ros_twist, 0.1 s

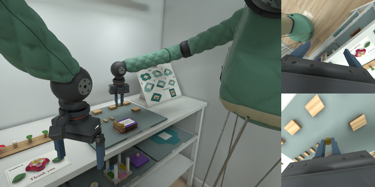R 719 -73 83, 0 -1 -100, -53 -85 1, 20. L 432 374 136, 0 0 -100, 93 36 0, 110. Base. Camera 94 570 442, 56 -77 -31, -80 -60 3

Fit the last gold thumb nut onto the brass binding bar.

right_twist: {linear: {x: -0.134, y: 0.182, z: -0.010}, angular: {x: 0.02, y: 0.01, z: 1.80}}
right_gripper: {position: 0.010}
left_twist: {linear: {x: 0.000, y: 0.000, z: 0.000}, angular: {x: 0.00, y: 0.00, z: 0.00}}
left_gripper: {position: 0.110}
cmd_vel: {linear: {x: 0.000, y: 0.000}, angular: {z: 0.00}}
